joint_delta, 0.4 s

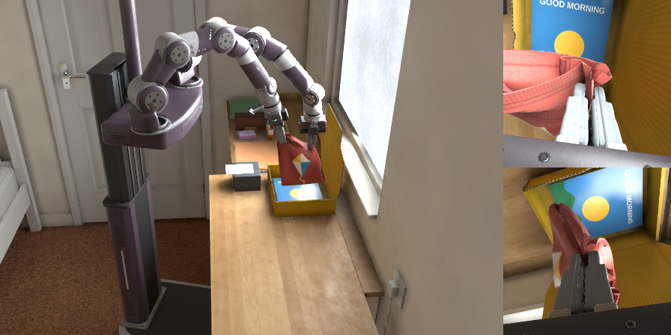R joints -42 36 36 74 -24 19 53, 452 122 286, 29 8 -95, -20 98 2, 6. L joints -9 51 32 52 -12 46 -60, 562 144 258, 2 15 -99, 97 22 5, 7. Torso joints 978. Base. Camera 682 -1617 1209, -17 84 -51, 98 20 0

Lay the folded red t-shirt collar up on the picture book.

R501496496505504503495499 L500493503500500502499498 T488 B500500500
